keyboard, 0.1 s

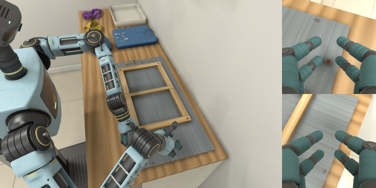R 123 641 316, 49 78 40, 63 1 -78, 18, tips 19 -17 131, 19 17 131, -19 17 131, -19 -17 131. L -18 741 348, 38 71 -59, -84 0 -55, 23, tips 19 19 132, 19 -19 131, -19 -19 131, -19 19 131. Base. Camera 798, 0 75 66, 100 -1 0

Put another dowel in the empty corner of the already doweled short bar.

R> x1 L> f4 x2 thumb 0 -3 0 index 0 3 0 middle 0 3 0 ring 0 -2 0
